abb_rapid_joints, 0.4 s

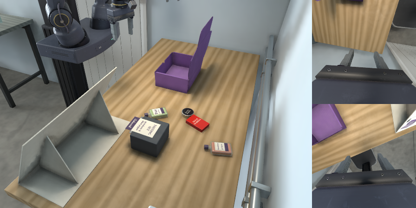R joints -46 19 -45 106 -8 61 26, 408 -211 1058, 0 0 -100, -36 -93 0, 80. L joints 14 11 7 97 -23 60 -89, 459 328 1088, 19 0 -98, -98 -1 -19, 60. Torso joints 553. Base. Camera 922 -1086 1459, -29 73 -62, 93 38 0
T_ROB_R: MoveAbsJ [-45.5,19.2,-45.4,105.9,-7.6,61.1,26.4], vmax, fine, tool0;
T_ROB_R: g_MoveTo 80.3;
T_ROB_L: MoveAbsJ [13.8,11.5,7.0,97.0,-22.8,59.9,-89.2], vmax, fine, tool0;
T_ROB_L: g_MoveTo 60.1;
Set_torso [553.2];
Set_base [0.0,0.0,0.0];

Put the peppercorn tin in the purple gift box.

T_ROB_R: MoveAbsJ [-45.4,19.3,-45.4,105.8,-7.5,61.2,26.3], vmax, fine, tool0;
T_ROB_L: MoveAbsJ [13.8,11.5,7.0,97.0,-22.8,59.6,-89.1], vmax, fine, tool0;
Set_base [69.8,-9.4,-0.5];
